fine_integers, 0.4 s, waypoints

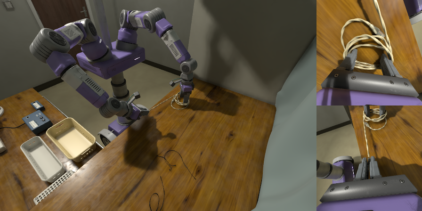R 475 -201 41, 13 77 -62, 99 -17 0, 11. L 573 49 12, 0 -1 -100, -68 73 -1, 69. Camera 867 -600 579, -45 59 -66, 80 61 0
47458,-20127,4073,-18456,-15536,-8865,1127,57271,4927,1246,11562,-29187,103,6894

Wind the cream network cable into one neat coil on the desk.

48100,-17819,3878,-18358,-15409,-9106,0,57362,5561,1229,-1666,-31360,34,7406
